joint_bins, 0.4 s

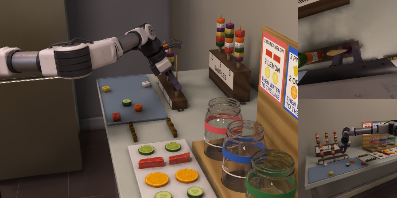R joints 29 97 -92 98 -110 70 60, 847 199 79, 50 11 -86, 23 -97 0, 28. Torso joints 625. Base. Camera 839 -1265 643, -6 92 -39, 100 5 -4

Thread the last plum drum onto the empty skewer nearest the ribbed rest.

129 129 129 129 128 128 128 101 128 128 128 128
